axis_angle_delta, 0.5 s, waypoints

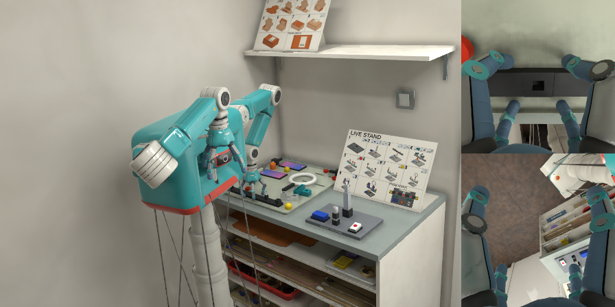R 285 -209 453, 0 0 -100, 0 100 0, 126, tips 0 -73 123, 72 0 123, 0 72 123, -72 0 123. L -17 429 22, 0 0 -100, 85 52 0, 73, tips 0 43 123, 44 0 123, 0 -44 123, -43 0 123. Base. Camera 1040 -1264 961, -53 78 -34, 84 53 -11

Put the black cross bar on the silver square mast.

right position: 0.0 0.0 0.0
left position: 0.1 0.0 -0.5; gripper: 6.4; thumb: 0.0 -0.5 0.0; index: -0.5 0.0 0.0; middle: 0.0 0.5 0.0; ring: 0.5 0.0 0.0
base: 0.0 0.0 0.0
